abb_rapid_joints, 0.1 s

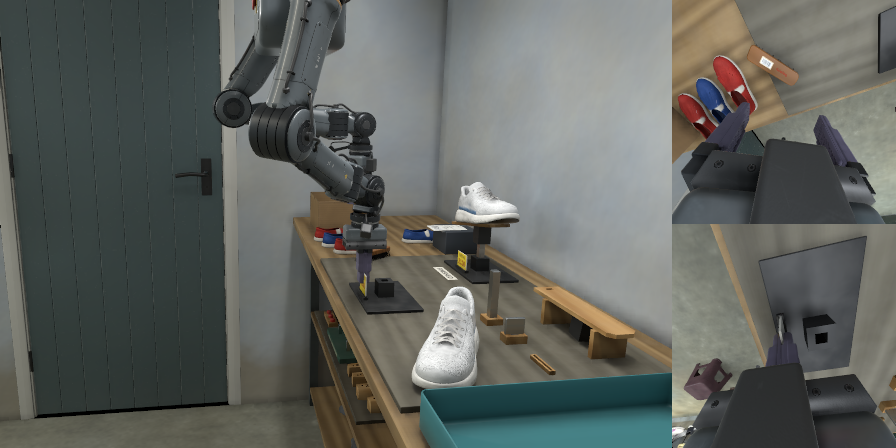R joints -21 17 -50 99 16 -71 -53, 153 -65 65, 0 1 -100, 100 0 0, 2. L joints -39 -4 5 128 6 -89 -45, 210 272 199, 0 0 -100, -55 -84 0, 94. Torso joints 727. Base. Camera -135 -1321 463, 17 96 -21, 99 -17 2
T_ROB_R: MoveAbsJ [-20.5,17.3,-50.4,98.5,16.0,-71.4,-52.9], vmax, fine, tool0;
T_ROB_R: g_MoveTo 2.0;
T_ROB_L: MoveAbsJ [-38.7,-3.7,4.6,127.7,5.7,-88.9,-44.7], vmax, fine, tool0;
T_ROB_L: g_MoveTo 93.9;
Set_torso [727.4];
Set_base [0.0,0.0,0.0];

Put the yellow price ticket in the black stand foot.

T_ROB_R: MoveAbsJ [-20.2,17.0,-50.5,96.8,16.0,-70.4,-52.8], vmax, fine, tool0;
T_ROB_R: g_MoveTo 0.0;
T_ROB_L: MoveAbsJ [-38.7,-3.8,4.7,127.9,5.6,-89.2,-44.8], vmax, fine, tool0;
Set_torso [726.4];
Set_base [0.0,0.1,0.0];
